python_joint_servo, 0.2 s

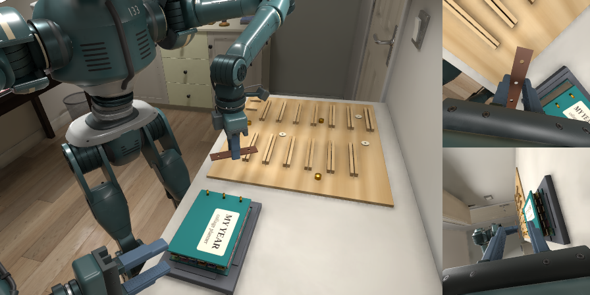R joints 81 41 -122 51 19 78 -37, 557 -209 105, 7 99 -14, 5 -14 -99, 40. L joints 101 30 -112 108 -87 72 -45, 416 102 89, 1 2 -100, 86 -51 0, 23. Torso joints 421. Base. Camera 863 -327 521, -63 54 -56, 68 73 -6
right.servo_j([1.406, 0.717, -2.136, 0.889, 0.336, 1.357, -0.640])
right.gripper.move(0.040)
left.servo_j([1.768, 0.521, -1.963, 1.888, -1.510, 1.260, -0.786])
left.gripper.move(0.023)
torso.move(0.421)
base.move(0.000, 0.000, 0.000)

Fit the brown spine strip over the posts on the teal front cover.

right.servo_j([1.407, 0.718, -2.136, 0.891, 0.336, 1.356, -0.641])
left.servo_j([1.707, 0.371, -1.905, 1.647, -1.472, 1.274, -1.271])
left.gripper.move(0.000)
